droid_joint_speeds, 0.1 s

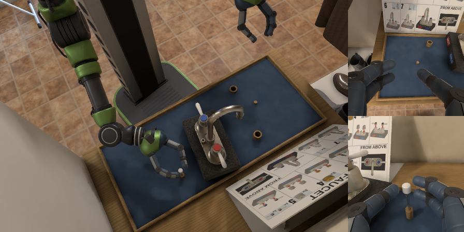R joints 20 3 59 96 -65 -22, 613 -248 82, 98 9 -16, 9 -100 0, 21, tips 0 -20 145, 12 19 147, -12 19 146. L joints 20 -15 118 -120 91 -137, 491 203 209, 74 -21 -64, -28 -96 0, 33, tips 0 26 146, 12 -24 147, -12 -24 146. Torso joints 804. Base. Camera 833 -324 914, -40 19 -90, 63 76 -12

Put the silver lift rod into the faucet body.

[0.00, 0.02, -0.05, 0.04, -0.01, -0.07, 0.89, 0.000, 0.016, 0.000, 0.000, -0.021, 0.000, 0.000, -0.016, 0.000, 0.00, 0.00, 0.00, 0.00, 0.00, 0.00, 0.74, 0.000, 0.000, 0.000, 0.000, 0.000, 0.000, 0.000, 0.000, 0.000, 0.000, 0.000, 0.000, 0.00]
